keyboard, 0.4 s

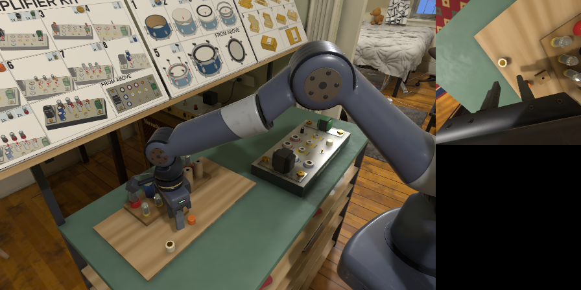R -119 549 507, 1 100 0, -54 0 84, 37. Base. Camera 647, -1 54 84, 100 2 0

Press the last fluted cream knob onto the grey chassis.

> a18 f40 s15
